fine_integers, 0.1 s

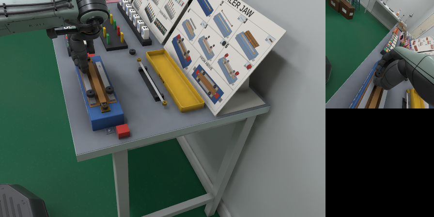R 550 33 875, -1 0 -100, 7 100 0, 25, tips 20 34 148, 30 79 150, 8 79 150, -13 49 79. Base. Camera 375 -690 1361, 42 61 -68, 86 -51 7
55043,3251,87508,-1156,-31327,28,2546,1973,3416,14815,3034,7869,14971,835,7876,14967,-1330,4867,7919,0,0,0

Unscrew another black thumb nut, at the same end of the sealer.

54937,3305,87495,-6936,-30666,10,2562,1999,3480,14816,3083,7837,14969,836,7882,14964,-1334,4866,7857,-19,0,0
